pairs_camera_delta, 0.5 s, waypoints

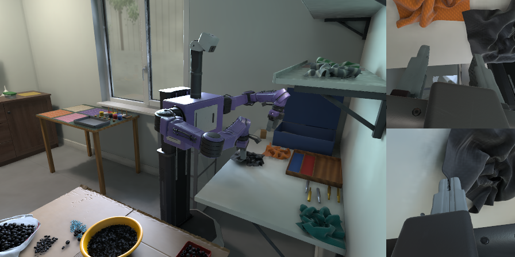R 287 160 1338, 14 86 49, 40 -50 77, 2. L 485 -2 1455, -14 89 44, -74 21 -64, 53. Base. Camera 651, 2 -94 -33

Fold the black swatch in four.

R: position x=+12 y=+13 z=-96 rotation rx=+0.4 ry=-2.2 rz=-2.3 grip=+3 | L: position x=-13 y=+6 z=-18 rotation rx=+0.1 ry=-2.9 rz=-1.0 grip=+6 | base forward=+0 left=+0 turn_left=+0.0
